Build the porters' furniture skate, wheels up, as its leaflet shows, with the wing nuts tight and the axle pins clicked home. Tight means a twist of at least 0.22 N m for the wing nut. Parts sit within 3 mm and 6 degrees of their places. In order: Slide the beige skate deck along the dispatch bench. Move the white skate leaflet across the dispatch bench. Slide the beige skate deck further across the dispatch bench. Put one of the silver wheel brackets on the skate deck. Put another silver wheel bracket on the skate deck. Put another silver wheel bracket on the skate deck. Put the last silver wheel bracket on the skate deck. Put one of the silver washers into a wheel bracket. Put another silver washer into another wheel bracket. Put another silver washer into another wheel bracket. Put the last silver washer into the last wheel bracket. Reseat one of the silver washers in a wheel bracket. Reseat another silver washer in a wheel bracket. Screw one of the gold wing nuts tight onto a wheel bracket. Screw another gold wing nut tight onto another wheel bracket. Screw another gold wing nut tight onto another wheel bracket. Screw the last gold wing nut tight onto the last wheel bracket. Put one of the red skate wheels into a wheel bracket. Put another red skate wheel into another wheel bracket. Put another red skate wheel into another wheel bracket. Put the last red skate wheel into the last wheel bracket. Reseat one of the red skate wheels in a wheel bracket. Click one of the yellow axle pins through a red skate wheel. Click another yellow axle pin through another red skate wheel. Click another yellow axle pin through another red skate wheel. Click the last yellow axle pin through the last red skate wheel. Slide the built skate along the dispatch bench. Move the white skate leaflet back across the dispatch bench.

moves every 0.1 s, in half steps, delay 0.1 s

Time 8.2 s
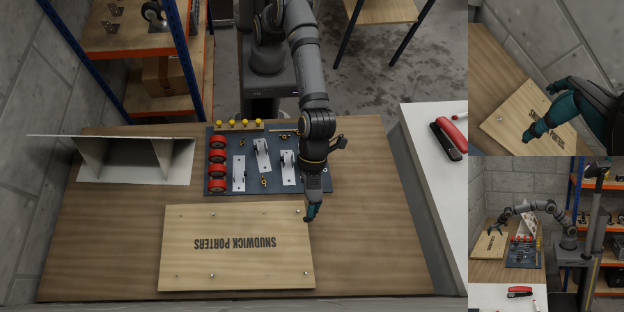C564 R540673297492600501505501400081t513490603i518589604m503590605e530615398

R558646440498492504500
R553648446499492502500
R540640458499494502500
R529622470
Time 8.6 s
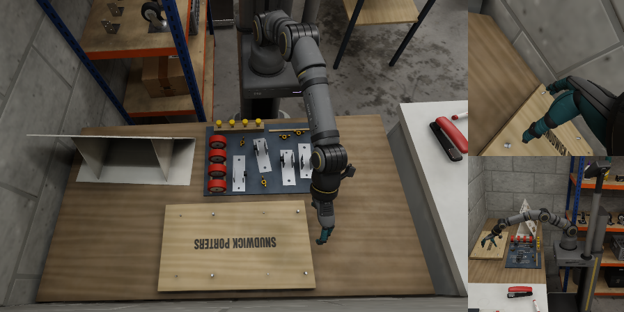C564 R548692289490600501509502400081t513490603i518589604m503590605e534628390

R516586483497496501500
hold
R502520496498498499500
hold
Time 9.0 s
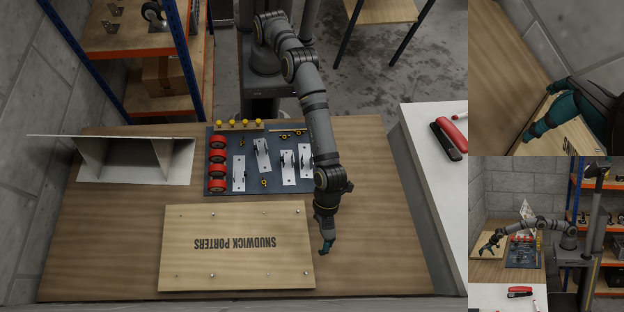C564 R551707285490599500511501401081t513490603i518589604m503590605e535641386

hold
hold
R497516501
R497534501
